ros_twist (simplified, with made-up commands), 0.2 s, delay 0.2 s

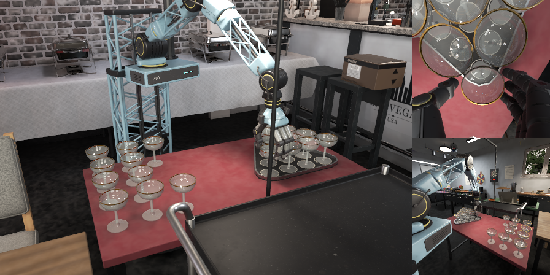R 865 11 115, 3 0 -100, 100 -5 3, 102, tips 0 -63 176, 30 54 179, 0 63 179, -30 54 178. Base. Camera 1633 -997 689, -70 61 -39, 66 75 -1

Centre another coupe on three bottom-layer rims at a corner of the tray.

twist: {linear: {x: -0.008, y: -0.070, z: 0.100}, angular: {x: 0.00, y: 0.00, z: 0.04}}
gripper: {position: 0.103}
thumb: {thumb_x: 0.000, thumb_y: 0.000, thumb_z: 0.000}
index: {index_x: 0.000, index_y: 0.000, index_z: 0.000}
middle: {middle_x: 0.000, middle_y: 0.000, middle_z: 0.000}
ring: {ring_x: 0.000, ring_y: 0.000, ring_z: 0.000}
cmd_vel: {linear: {x: 0.000, y: 0.000}, angular: {z: 0.00}}
